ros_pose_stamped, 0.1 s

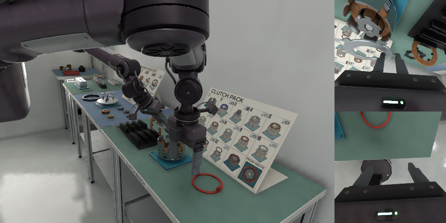R 476 -253 162, 0 0 -100, 4 -100 0, 88. L 613 72 143, 65 -2 -76, -19 96 -19, 25. Base. Camera 141 -664 495, 52 78 -33, 84 -54 3
right_pose: {position: {x: 0.4757, y: -0.2534, z: 0.1619}, orientation: {x: 1.000, y: 0.020, z: 0.000, w: 0.001}}
right_gripper: {position: 0.0883}
left_pose: {position: {x: 0.6127, y: 0.0717, z: 0.1428}, orientation: {x: -0.121, y: 0.929, z: -0.056, w: 0.345}}
left_gripper: {position: 0.0253}
base: {forward: 0.0000, left: 0.0000, turn_left: 0.000}

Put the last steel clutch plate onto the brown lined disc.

right_pose: {position: {x: 0.4755, y: -0.2537, z: 0.1621}, orientation: {x: 1.000, y: 0.020, z: 0.000, w: 0.001}}
left_pose: {position: {x: 0.6124, y: 0.0490, z: 0.1249}, orientation: {x: -0.021, y: 0.937, z: -0.011, w: 0.350}}
left_gripper: {position: 0.0007}
base: {forward: 0.0001, left: 0.0000, turn_left: 0.000}
